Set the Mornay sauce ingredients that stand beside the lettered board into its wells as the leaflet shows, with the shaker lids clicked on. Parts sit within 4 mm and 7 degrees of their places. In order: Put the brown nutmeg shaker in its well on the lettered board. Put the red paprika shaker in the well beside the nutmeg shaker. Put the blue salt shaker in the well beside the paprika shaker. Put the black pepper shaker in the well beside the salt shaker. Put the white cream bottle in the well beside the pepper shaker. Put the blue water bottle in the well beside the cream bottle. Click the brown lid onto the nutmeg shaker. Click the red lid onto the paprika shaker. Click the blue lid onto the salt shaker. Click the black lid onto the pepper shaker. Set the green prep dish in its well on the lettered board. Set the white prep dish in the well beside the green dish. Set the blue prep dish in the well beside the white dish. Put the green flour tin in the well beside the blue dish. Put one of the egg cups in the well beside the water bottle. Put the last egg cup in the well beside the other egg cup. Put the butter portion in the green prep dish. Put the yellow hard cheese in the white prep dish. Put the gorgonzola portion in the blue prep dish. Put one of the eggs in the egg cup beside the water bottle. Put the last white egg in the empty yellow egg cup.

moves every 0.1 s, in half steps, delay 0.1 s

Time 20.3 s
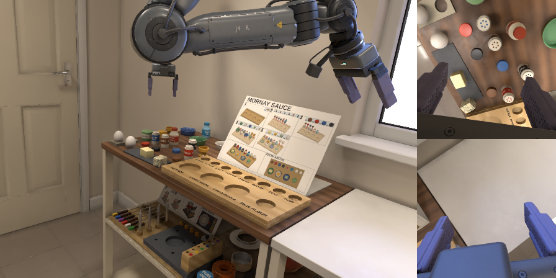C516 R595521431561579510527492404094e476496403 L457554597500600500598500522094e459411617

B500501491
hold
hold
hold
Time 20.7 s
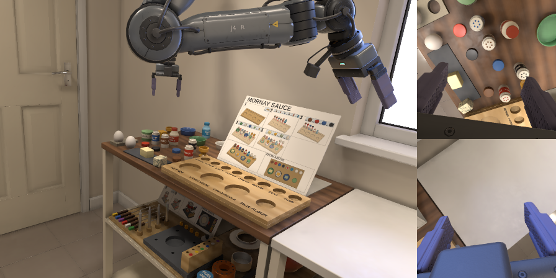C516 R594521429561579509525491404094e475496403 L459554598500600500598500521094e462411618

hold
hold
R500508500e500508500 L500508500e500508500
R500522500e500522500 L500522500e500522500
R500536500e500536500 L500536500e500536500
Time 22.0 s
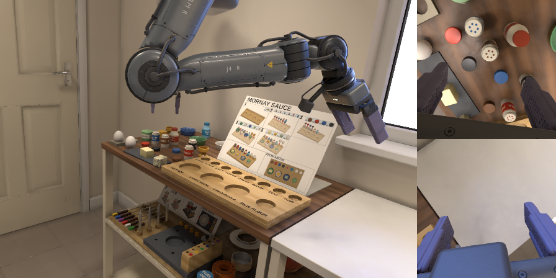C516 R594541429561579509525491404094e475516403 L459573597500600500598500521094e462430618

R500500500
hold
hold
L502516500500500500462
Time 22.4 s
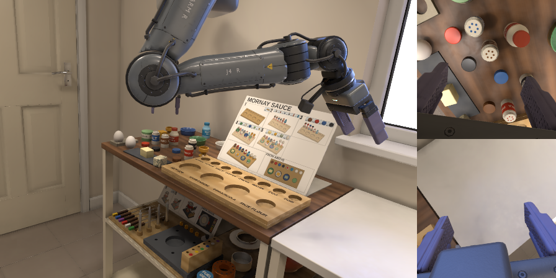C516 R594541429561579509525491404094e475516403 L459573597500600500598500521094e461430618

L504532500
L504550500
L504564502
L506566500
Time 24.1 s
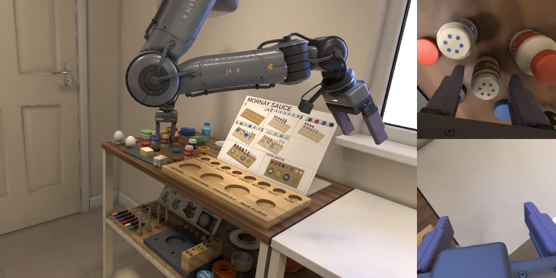C516 R594541429561579509525491404094e475516403 L460605598500600500598500521056e472463617

hold
hold
L500500500
hold
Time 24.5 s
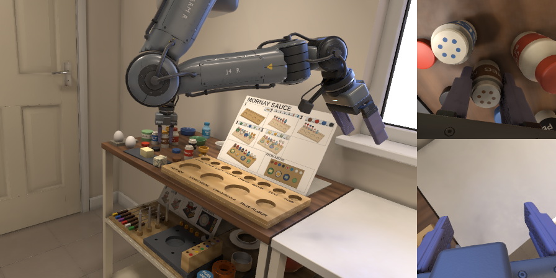C516 R594541429561579509525491404094e475516403 L460606598500600500598500521035e472464617

hold
hold
L500486500
L500468498
L502452498
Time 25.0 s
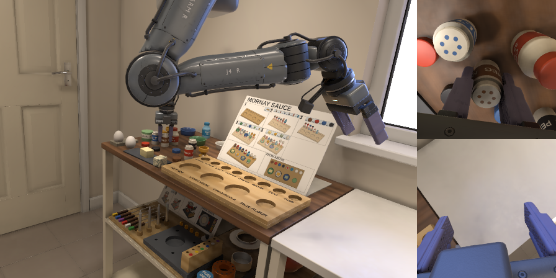C516 R594541429561579509525491404094e475516403 L460603598500600500598500520035e471461618

L508440492500502500500
L519438481500508498500
L532444470500512500500
L546456452500516500500
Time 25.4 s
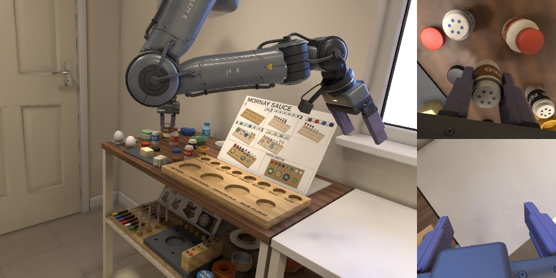C516 R594541429561579509525492404094e475516403 L464590594500600500599500515035e468448620

L561466439498518500500
L566478431498518500500
L568486429500518500500
L570494429500518500500
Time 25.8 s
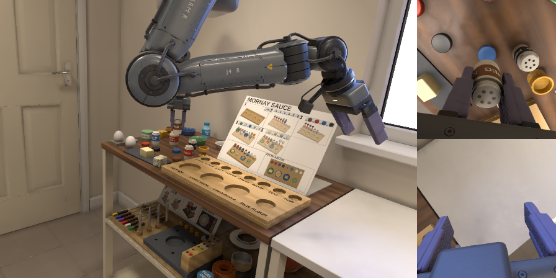C516 R594541429561579509525491404094e475516403 L478584579500600500600500501035e469449620

L570500429500518500500
L570506429500518500500
L568512429500516500500e554564493
L568520431500516500500
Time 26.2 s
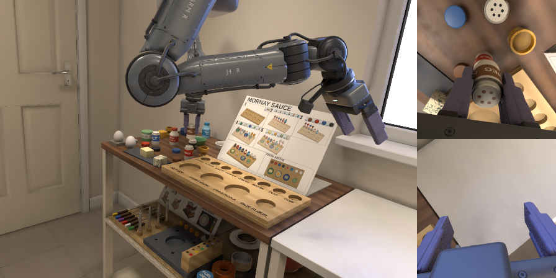C516 R594541429561579509525491404094e475516403 L493586564500600500599500488035e478461619

L565526435500518500500
L551534447500516500500
L538536460500512500500
L521532477500508500500
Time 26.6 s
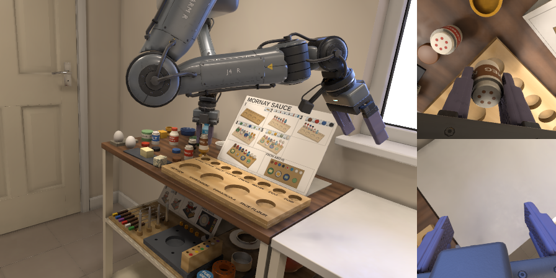C516 R594541429561579509525491404094e475516403 L505593552500600500597500476035e490476614

L510526491500504500500
L502520498
L500514500
L500508500
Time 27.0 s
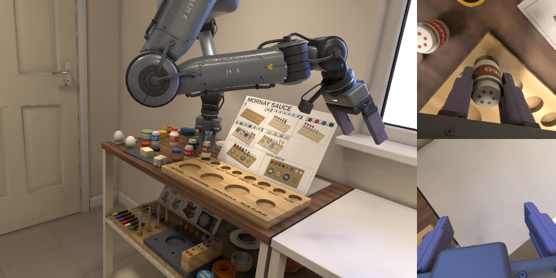C516 R594541429561579509525491404094e475516403 L507597551500600500597500474035e493479612

hold
hold
L500504500
L500512500
L498520500
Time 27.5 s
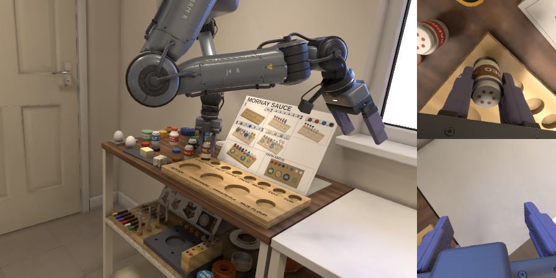C516 R594541429561579509525491404094e475516403 L507598550500600500597500474035e493480611

L498524500
L500520500
L500512500
hold
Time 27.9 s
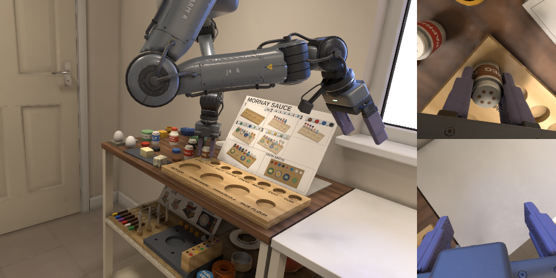C516 R594541429561579509525491404094e475516403 L506603550500600500597500474035e493483610

hold
L500502500500500500511
hold
hold
hold
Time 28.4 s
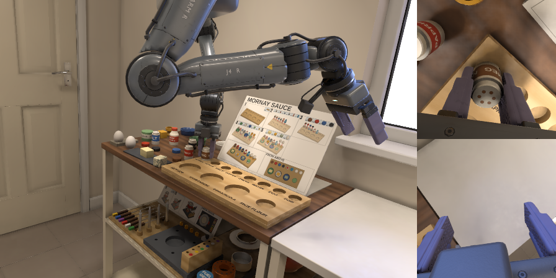C516 R594541429561579509525491404094e475516403 L506603550500600500597500474041e494483610

L500498500
L500486502
L502470502
L502450500
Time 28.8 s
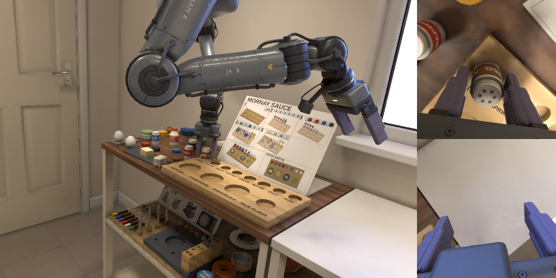C516 R594541429561579509525491404094e475516403 L506601550500600500597500474046e493481611

L498440500500500500510
L494448504
L490464509
L481476515
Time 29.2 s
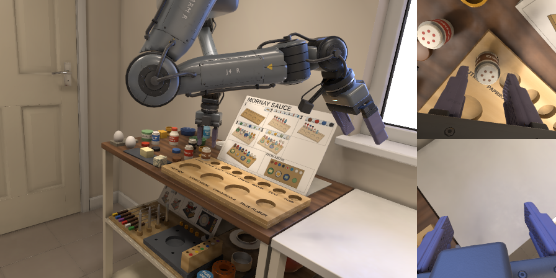C516 R594541429561579509525491404094e475516403 L506590551500600500597500474049e489474615

L469484522
L450496535
L435508549
L442520545
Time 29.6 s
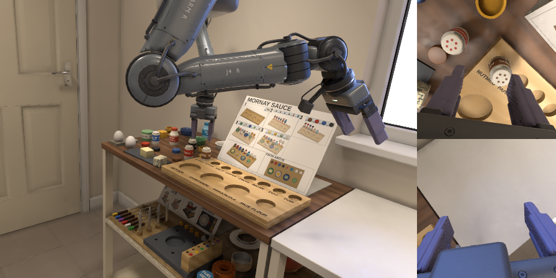C516 R594541429561579509525491404094e475516403 L497587557500600500597500474056e481466618

L458526532
L479524515
L490520507
L498514502
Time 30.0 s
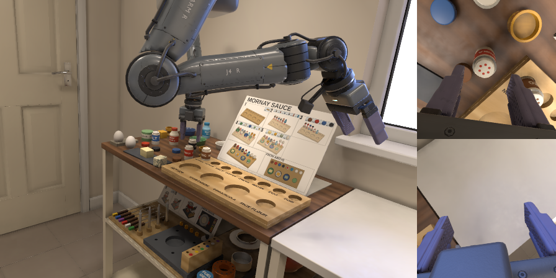C516 R594541429561579509525491404094e475516403 L489592563500600500597500474056e479466617

L500510500e512510497
L500506500
hold
L498500500
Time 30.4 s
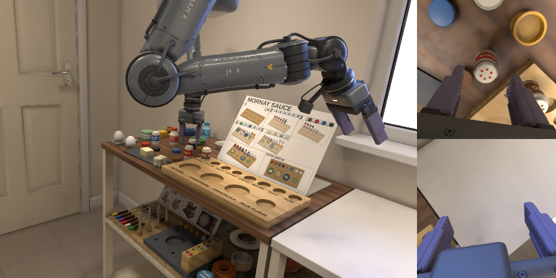C516 R594541429561579509525491404094e475516403 L489594564500600500597500474056e480467617

hold
L500504500
L500520500
L500540500
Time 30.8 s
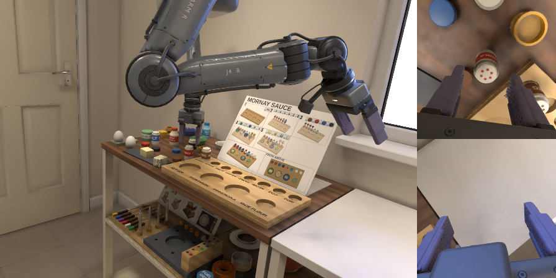C516 R594541429561579509525491404094e475516403 L489595564500600500597500474056e481468617

L500550498
L500548498500500500470
L500532500
L500516500
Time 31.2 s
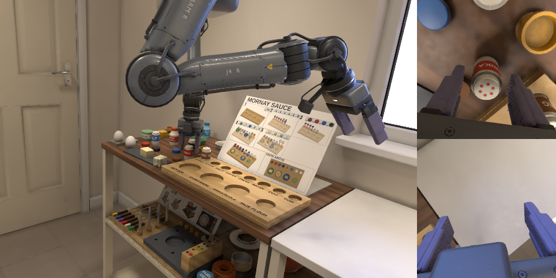C516 R594541429561579509525491404094e475516403 L489605563500600500597500474056e484476614

L500506502
hold
hold
hold
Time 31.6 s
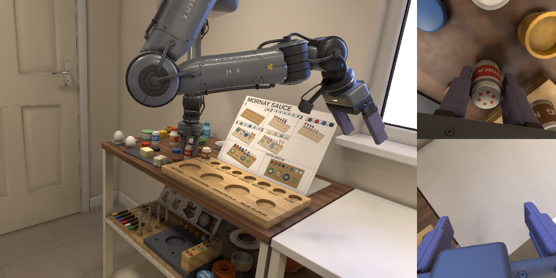C516 R594541429561579509525491404094e475516403 L489607564500600500597500474035e484476614

hold
hold
L500484500
L500464500
L502444498500498500500
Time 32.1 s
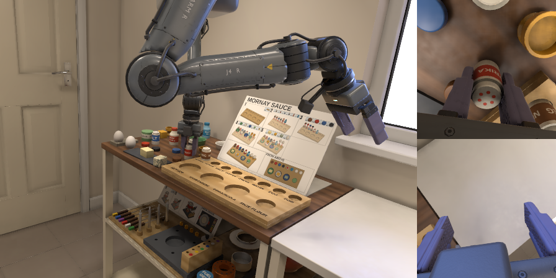C516 R594541429561579509525491404094e475516403 L489604564500600500597500474035e483473615

L508430492500496500500
L525420479500490500500
L542420466500484500500
L559436449500482500500
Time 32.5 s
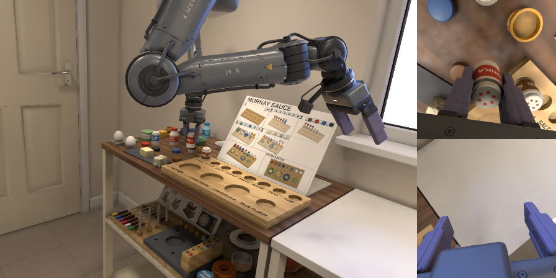C516 R594541429561579509525492404094e475516403 L493588560500600500598500480035e480464618

L571458438500482502500
L577486436500482502500e579560478
L575510440500482500500e586568466
L556534453500486500500
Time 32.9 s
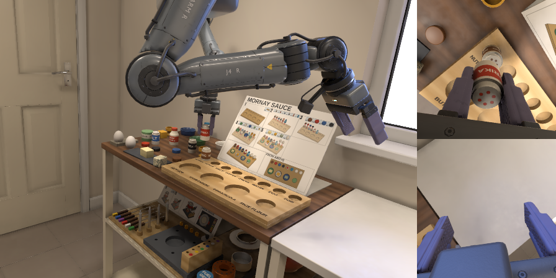C516 R594541429561579509525491404094e475516403 L508581547500600500600500494035e494475614

L538550466500488500500
L521558479500488500500
L513558489500490500500
L506546496500494500500
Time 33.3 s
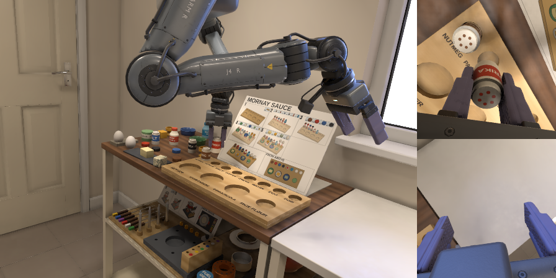C516 R594541429561579509525491404094e475516403 L516592541500600500600500503035e500485607

L502528500
L500512502
hold
hold
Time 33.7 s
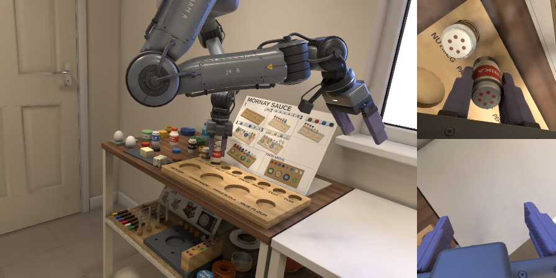C516 R594541429561579509525491404094e475516403 L516598541500600500600500505035e501487606

L500500500
L500502500
L500504500
L498508502
L498518502
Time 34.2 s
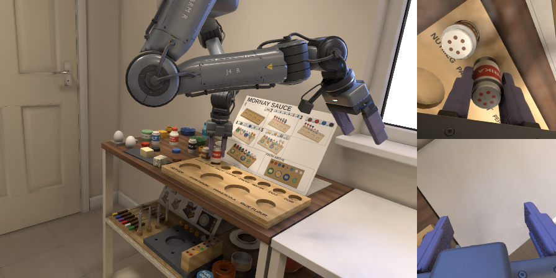C516 R594541429561579509525491404094e475516403 L516598541500600500600500505035e501487606

L500524500
L500520498
L500512500
hold
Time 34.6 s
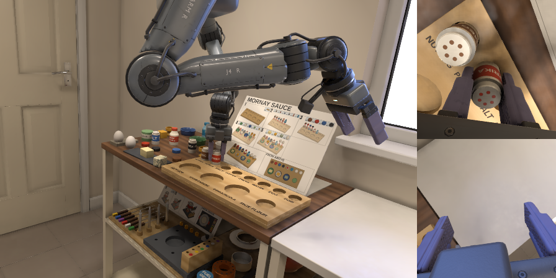C516 R594541429561579509525491404094e475516403 L516603541500600500600500505035e501489604

hold
hold
L500500500500500500511
hold
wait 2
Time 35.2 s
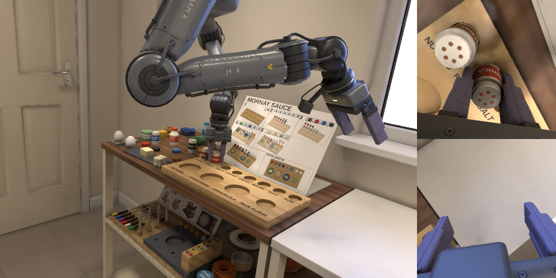C516 R594541429561579509525491404094e475516403 L516603541500600500600500505045e501489604

hold
hold
L500492500
L500478500
L500458502e501480514
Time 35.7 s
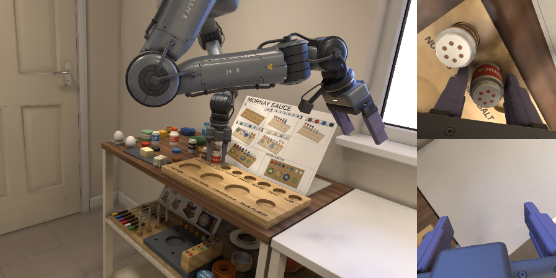C516 R594541429561579509525491404094e475516403 L516602541500600500600500505046e500488605

L498440504e497470520
L487432513500500500510e485462525
L475432525
L460440540
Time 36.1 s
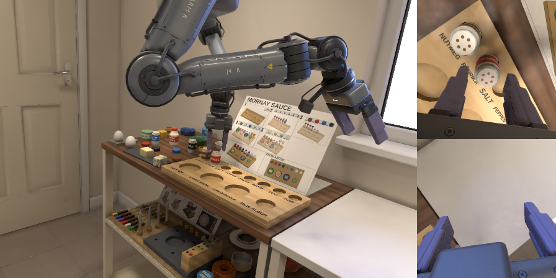C516 R594541429561579509525491404094e475516403 L514588543500600500600500505046e497479611

L445452555
L433468565
L426482568
L428492568
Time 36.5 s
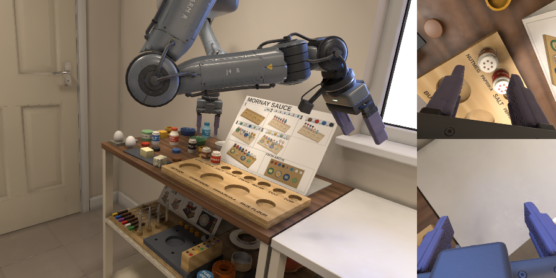C516 R594541429561579509525492404094e475516403 L501579555500600500600500505056e481462619

L428498568
L428504570
L428510572
L428514570
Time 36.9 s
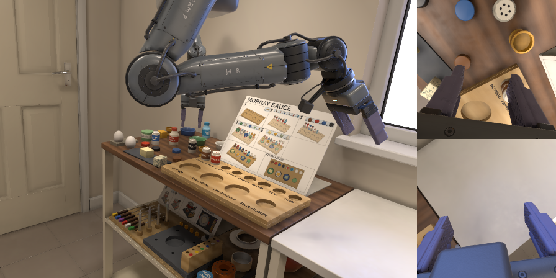C516 R594541429561579509525492404094e475516403 L485579571500600500600500505056e470449620

L428516570
L428518568
L428520568
L428522568
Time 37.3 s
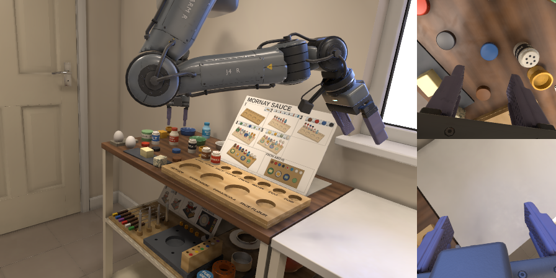C516 R594541429561579509525492404094e475516403 L470583586500600500600500505056e467444620

L428524568
L433528565
L437534561
L452532548
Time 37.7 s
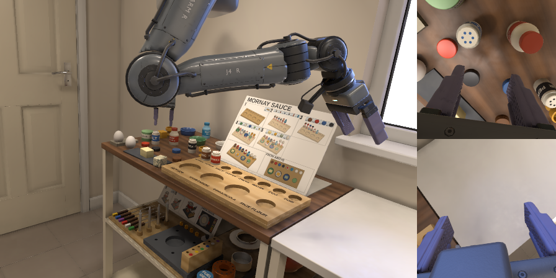C516 R594541429561579509525492404094e475516403 L454589601500600500600500505056e467448619

L473524527
L490516509
L498510502
L498504502
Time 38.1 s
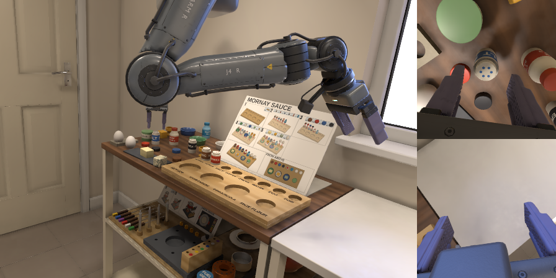C516 R594541429561579509525491404094e475516403 L449594607500600500600500505056e467452619

hold
hold
hold
L502522498
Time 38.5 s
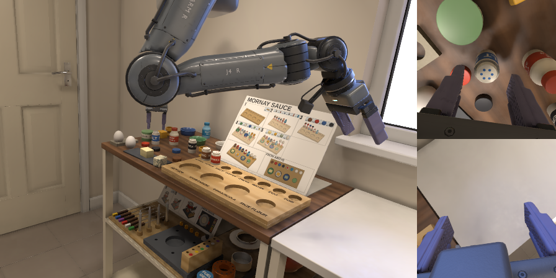C516 R594541429561579509525491404094e475516403 L448594607500600500600500505056e467452619

L502544498
L500552496e516558491
L498550500500500500470e517556489
L502534502e512534493
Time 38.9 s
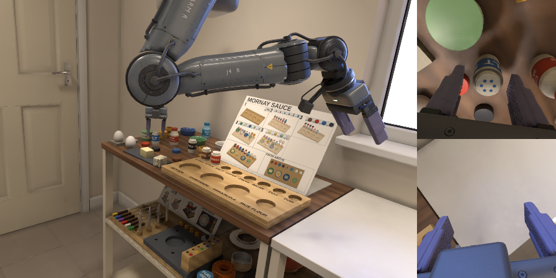C516 R594541429561579509525491404094e475516403 L449605607500600500600500505056e470463617

L500516500
hold
hold
hold
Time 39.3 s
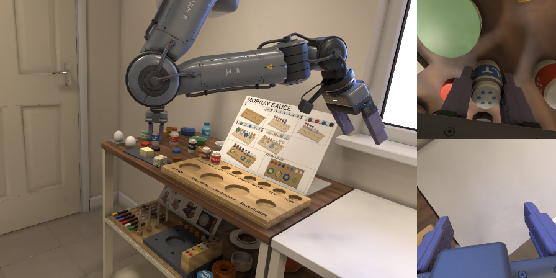C516 R594541429561579509525491404094e475516403 L449607607500600500600500505035e471465617

hold
hold
L500486500
L500474500
L502474498
